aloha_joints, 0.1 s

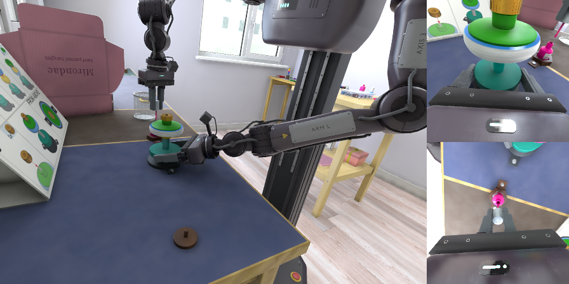R joints 93 62 -122 111 -62 -9 -144, 396 -291 964, 0 0 -100, 98 18 0, 18. L joints 12 18 -68 77 10 2 -158, 442 -126 877, 60 -74 -31, -78 -63 0, 90. Torso joints 885. Base. Camera 720 385 1173, -61 -68 -40, -77 62 12
[0.206, 0.311, -1.187, 1.347, 0.174, 0.041, -2.751, 0.82, 1.628, 1.077, -2.128, 1.939, -1.081, -0.153, -2.511, 0.17, 0.885, 0.000, 0.000, 0.000]

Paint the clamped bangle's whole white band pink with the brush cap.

[0.207, 0.307, -1.187, 1.343, 0.172, 0.043, -2.749, 0.76, 1.615, 1.075, -2.131, 1.927, -1.067, -0.155, -2.522, 0.11, 0.885, 0.000, 0.000, 0.000]
